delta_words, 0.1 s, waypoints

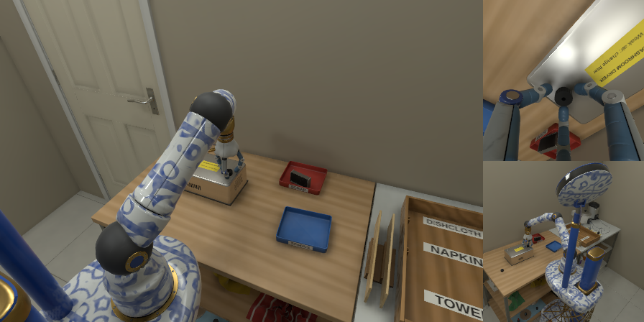R -87 710 881, 0 100 0, 20 -1 98, 41, tips 0 -29 146, 25 14 146, -25 15 147. Base. Camera 828, -3 60 80, 100 5 0

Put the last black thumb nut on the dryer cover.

R up 5 close 1t500500500i500501500m501500500 B500500501
